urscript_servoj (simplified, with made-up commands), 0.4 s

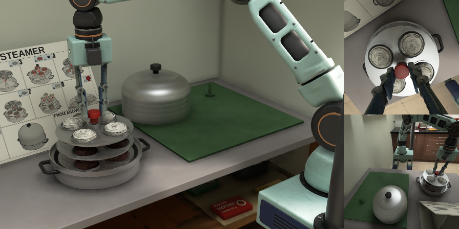R joints -18 38 28 68 -18 78 58, 515 332 172, 1 0 -100, -23 -97 -1, 32. Torso joints 212. Base. Camera -507 824 636, 75 -54 -40, -58 -81 0
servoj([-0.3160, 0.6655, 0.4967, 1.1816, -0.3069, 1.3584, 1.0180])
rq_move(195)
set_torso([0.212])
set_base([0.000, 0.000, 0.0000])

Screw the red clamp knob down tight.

servoj([-0.4014, 0.6500, 0.3411, 1.1778, -0.2045, 1.3487, 1.8186])
rq_move(210)
set_base([0.000, 0.000, -0.0002])
